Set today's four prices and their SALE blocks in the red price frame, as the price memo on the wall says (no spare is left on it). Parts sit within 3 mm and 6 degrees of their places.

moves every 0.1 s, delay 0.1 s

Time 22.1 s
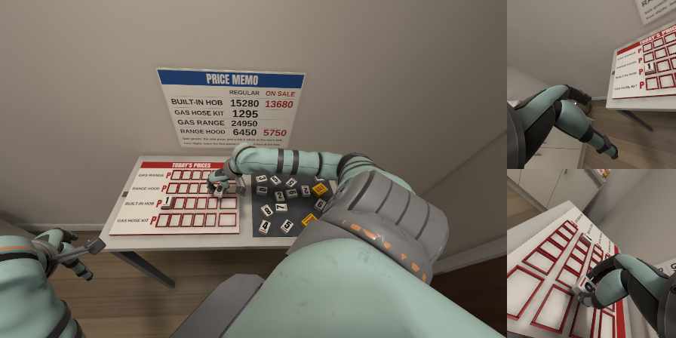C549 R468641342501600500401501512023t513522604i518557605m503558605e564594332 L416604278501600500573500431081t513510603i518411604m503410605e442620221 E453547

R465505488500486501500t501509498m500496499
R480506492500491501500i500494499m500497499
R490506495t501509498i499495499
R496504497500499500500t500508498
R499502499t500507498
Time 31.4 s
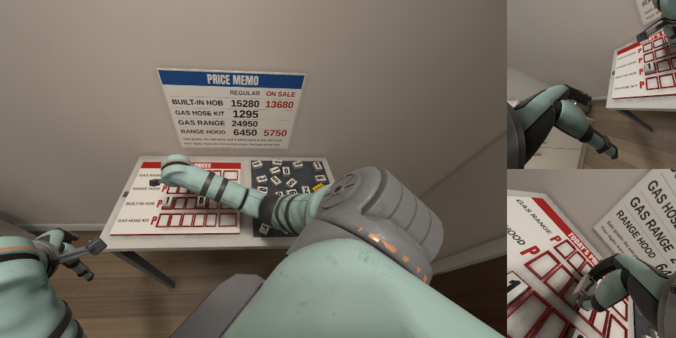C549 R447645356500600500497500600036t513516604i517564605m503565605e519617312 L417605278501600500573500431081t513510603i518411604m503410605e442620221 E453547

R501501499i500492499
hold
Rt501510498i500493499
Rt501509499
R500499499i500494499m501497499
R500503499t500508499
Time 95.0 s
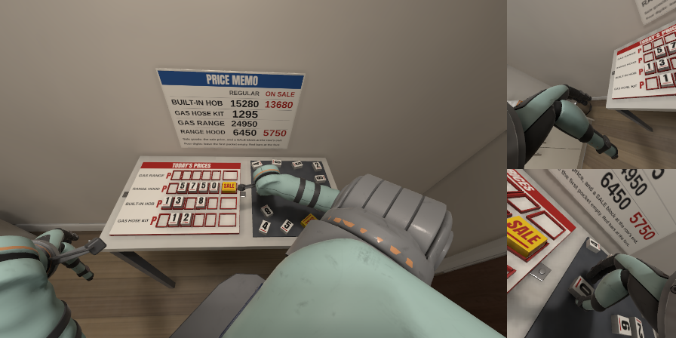C549 R513651355500600500513500599035t513515605i518563605m504563605e581607305 L416605279501600500573500431081t513510603i518411604m503410605e441620221 E453547

R500503499t500502500i500498500
R500501498t500505500i500495500m500495500
Ri500497500m500498500
Rt501515497i499490498m500495499
Rt500501500i500499500m500499500
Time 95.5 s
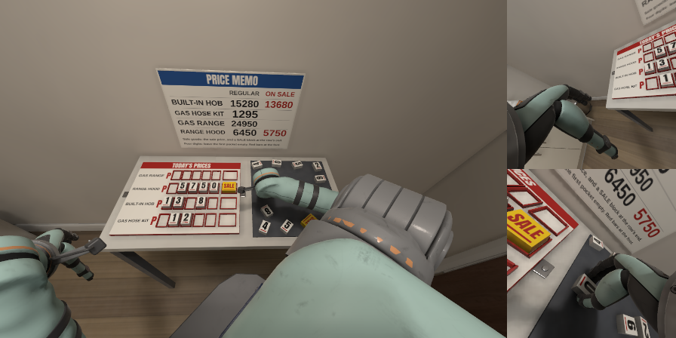C549 R513653355500600500513500599026t513520605i518559605m504559605e580607305 L416605279501600500573500431081t513510603i518411604m503410605e441620221 E453547

Rt501509498i500493499m500496499
R500497499t501516495i500488497m500493498
R500490499t502518495
R499482499t501516496
R496478500500496500500t501513496i499490497e501494509
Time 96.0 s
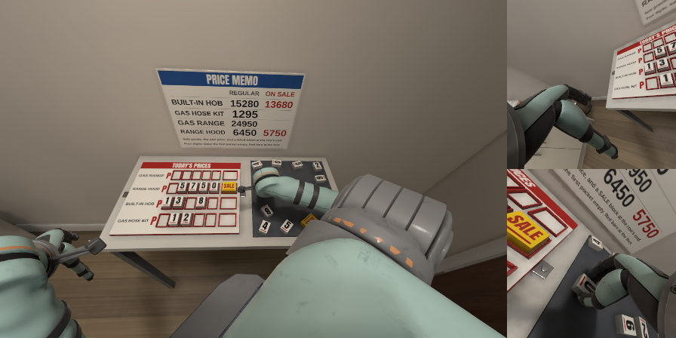C549 R513651355500600500513500599023t513522604i518557605m504558605e580607305 L416605279501600500573500431081t513510603i518411604m503410605e441620221 E453547

R491477502500490500500t501511497i499492498m500495499
R484481506500482500500t501510498i499493498m500496499
R476486509500475500500t501509498i500494499m500497499
R469492511500467500500t501508498i500495499
R463495512500460500500
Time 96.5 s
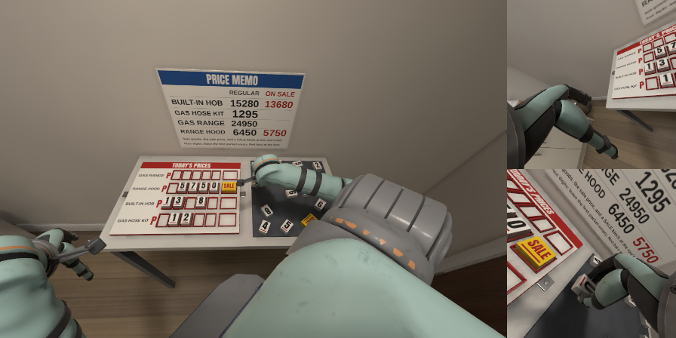C549 R504642358500600500481500598024t513521604i518557605m504558605e581598317 L416604279501600500573500431081t513510603i518411604m503410605e441620221 E453547

R461496513500458501500t500507499m500498499
R461497514500457501500i500495499
R461498514500457501500t500508498m500497499
R461498514499458501500
R462498514500460501500e465490525
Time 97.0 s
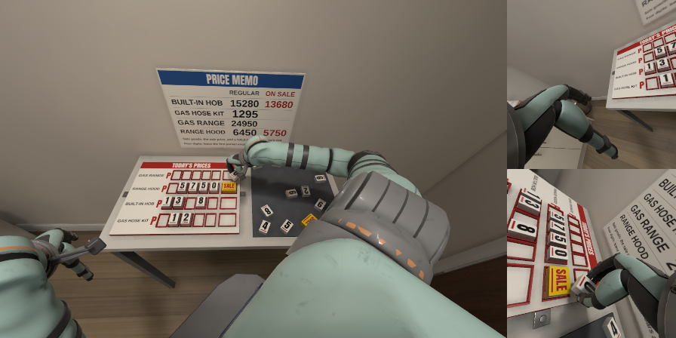C549 R483642366501600500416501554024t513521604i518557605m504558605e570586334 L416604278501600500573500431081t513510603i518411604m503410605e441620221 E453547

R465499513500462501500t500507499e461500519
R471502510500469502500t501509498i500494498
R479504506500478502500t501510498i500493498
R488505503501487501500i500494498
R494506500501493500500
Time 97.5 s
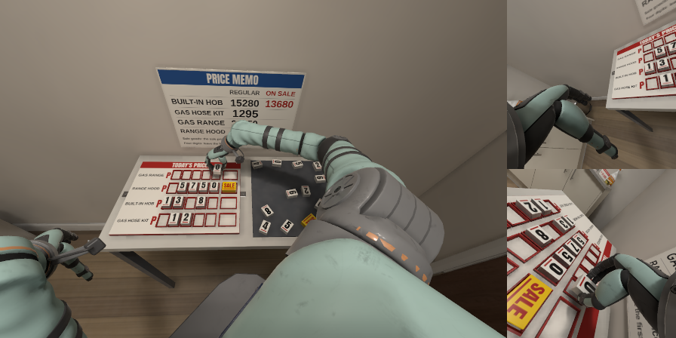C549 R468643372500600499400500501024t513521604i518557605m504558605e554588340 L417604278501600500573500431081t513510603i518411604m503410605e443620221 E453547

R498504499t501511498
R500502499
Ri499493498m500496499
Ri499493499
Rt501510498i499494499
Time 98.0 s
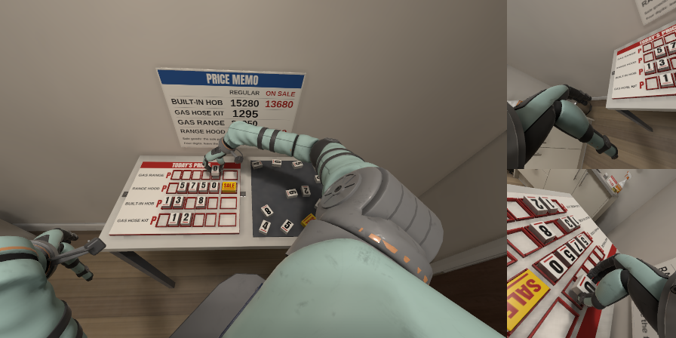C549 R467646372500600500400500497024t513521605i518557605m504558605e552589340 L417604278501600500573500431081t513510603i518411604m503410605e442620221 E453547

Rt501509498i500494499m500497499
R500499499t501507498i500495499
R500503499t500506499i500496499m500498500
R500508499500501500500
R500510499
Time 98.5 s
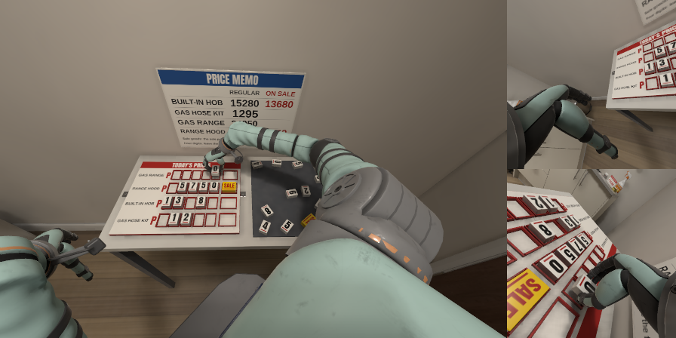C549 R467647373500600500400500497024t513520605i518557605m503558605e552590339 L417604278501600500573500431081t513510603i518411604m503410605e442620221 E453547

R499509498m500498499
R500507498t500506499
R500504499t500504499i500498499
Rt500501500i500499500m500500501
Rt500499500i500501500m500501501
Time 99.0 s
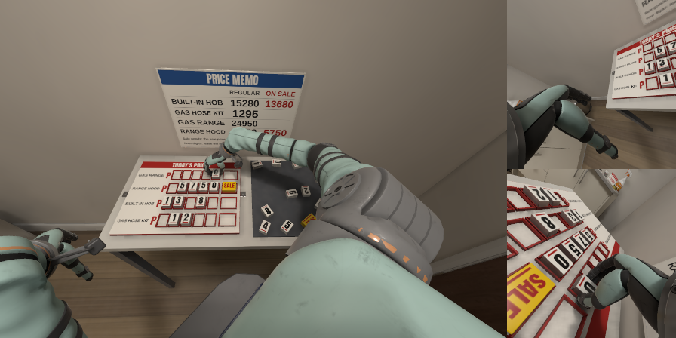C549 R467651373500600500400500498025t512520605i518557605m503557605e551592339 L417604278501600500573500431081t513510603i518411604m503410605e442620221 E453547

Rt500499500i500502500m500502501
Rt500499500i500502500m500503501
Rt500498500i500503500m500504501
Rt500495500i500505500m500508501
Ri500506500m500509501
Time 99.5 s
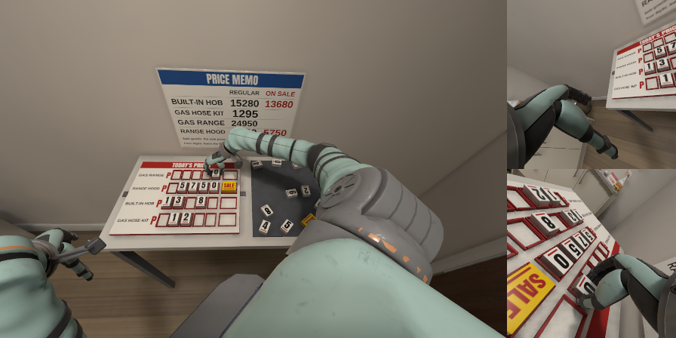C549 R467651373500600500400500498028t512517605i518559605m504558605e551592339 L416604278501600500573500431081t513510603i518411604m503410605e442620221 E453547

Rt500498500i500507500m500509501
hold
Rt500498500i500507501
Rt500497500i500508501
Ri500508501m499505501
Rt500496500i500509501m499505501
R499498498
R499492498t501495500i500510501m499505502
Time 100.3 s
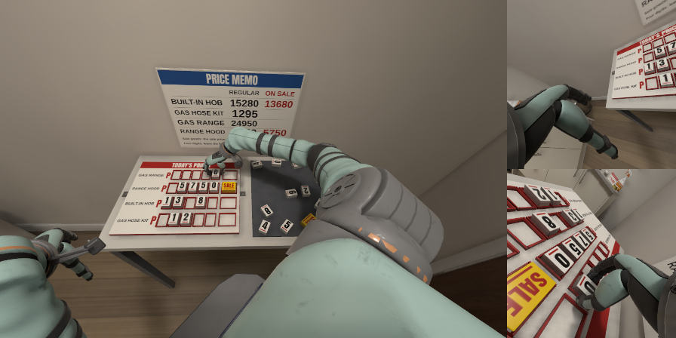C549 R467651373500600500400500498033t512517604i518561605m503563605e550592339 L416604278501600500573500431081t513510603i518411604m503410605e442620221 E453547

R500485499i500505501m500503501
R506479501501499500500t500499500i500497500m501498500
R514478503502497500500t500496500i500500499m501502499
R525483507503494500500i500501499
R535488511505492500500
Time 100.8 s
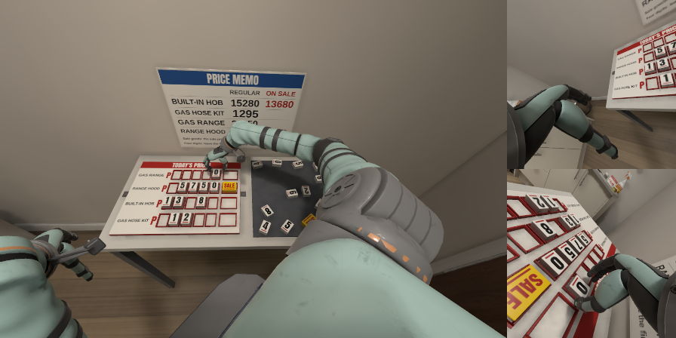C549 R471643374500600502400500495044t513511604i518568605m504568606e557586340 L417604278501600500573500431081t513510603i518411604m503410605e443620221 E453547

R546493515506489501500i500501500
R554496518507487501500
R555498518508487501500
R552501516507488502500
R542505513506490501500
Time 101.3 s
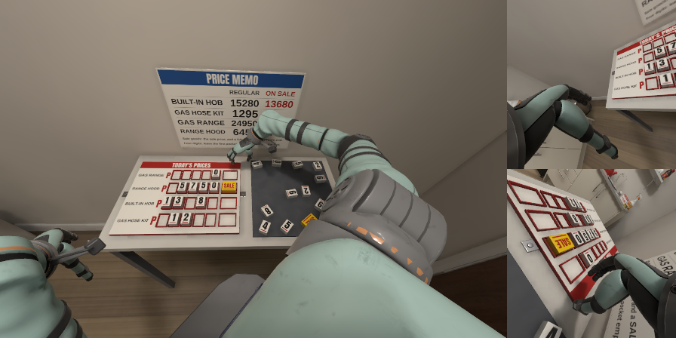C549 R498641384496599514404500473048t513509604i518570605m504570605e572582335 L416604278501600500573500431081t513510603i518411604m503410605e442620221 E453547

R529508510504493501500
R517509505502496500500
R508509501502498500500
R503506500501499500500
R501502499
